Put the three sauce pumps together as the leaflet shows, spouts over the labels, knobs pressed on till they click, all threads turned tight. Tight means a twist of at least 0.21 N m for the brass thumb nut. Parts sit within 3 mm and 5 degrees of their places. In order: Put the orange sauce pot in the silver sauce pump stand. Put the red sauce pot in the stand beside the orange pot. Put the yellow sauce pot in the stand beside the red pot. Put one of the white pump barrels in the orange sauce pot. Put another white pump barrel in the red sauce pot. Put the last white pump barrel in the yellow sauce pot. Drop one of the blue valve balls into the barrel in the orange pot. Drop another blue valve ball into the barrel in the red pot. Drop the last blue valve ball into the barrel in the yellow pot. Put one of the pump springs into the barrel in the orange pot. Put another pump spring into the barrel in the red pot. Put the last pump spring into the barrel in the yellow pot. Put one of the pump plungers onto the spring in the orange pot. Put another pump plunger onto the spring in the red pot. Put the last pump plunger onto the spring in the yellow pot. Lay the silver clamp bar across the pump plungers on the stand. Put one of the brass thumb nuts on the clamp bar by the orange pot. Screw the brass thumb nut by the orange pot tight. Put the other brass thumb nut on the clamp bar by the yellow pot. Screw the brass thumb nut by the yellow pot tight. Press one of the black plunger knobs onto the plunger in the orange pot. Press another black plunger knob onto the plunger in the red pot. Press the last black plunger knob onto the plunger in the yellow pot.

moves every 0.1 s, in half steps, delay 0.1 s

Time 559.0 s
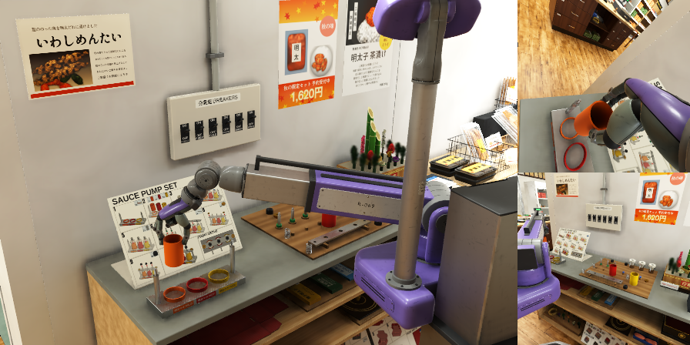C521 R439678582501600500401501513048t515514622i524577623m506576623r492528564l483531556e491631580

R498558500
R502558500
R502558500
R502558500
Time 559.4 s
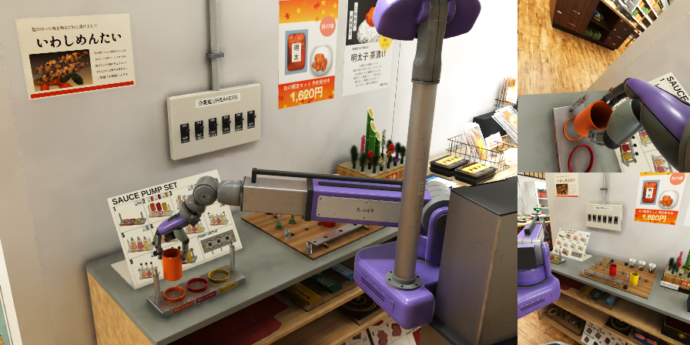C521 R437691582501600500401501513048t516514622i524578623m505576623r492528564l483531556e490641580

R502552500
R502544500
R502526500
hold
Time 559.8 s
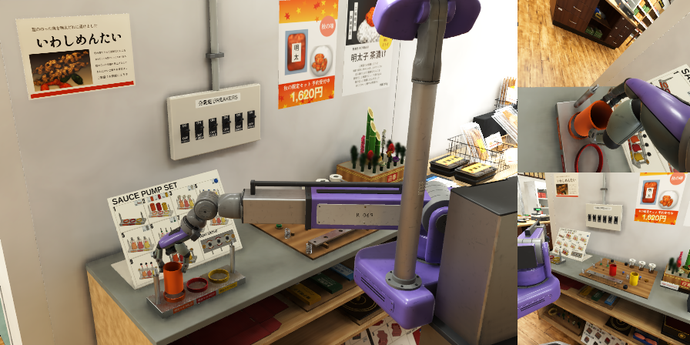C521 R437701582501600500401501513048t516514622i524578623m505576623r492528564l483531556e490650580

hold
R502498500t501528492
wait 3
R502496502
hold
hold
R502496500
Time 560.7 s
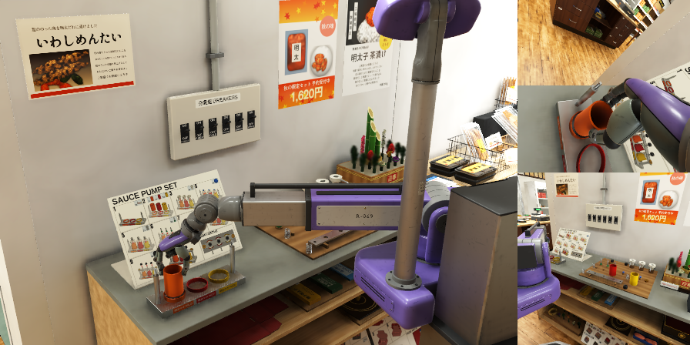C521 R437703582501600500401501513048t516514622i524578623m505576623r492528564l483531556e490651580

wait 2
R502500500
R500504500
R500508500
R502508502
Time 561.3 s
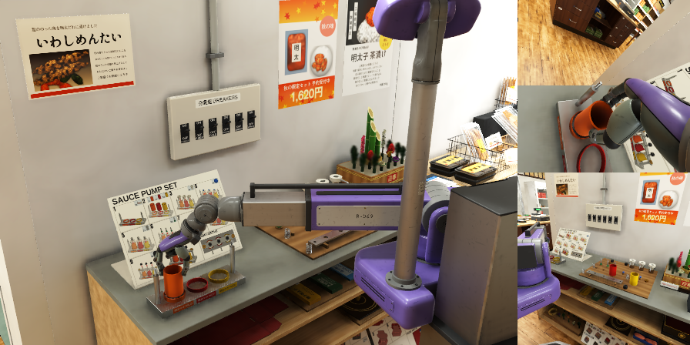C521 R437703582501600500401501513048t516514622i524578623m505576623r492528564l483531556e490652580

R502508502
R502508500
R502508500
R502508500
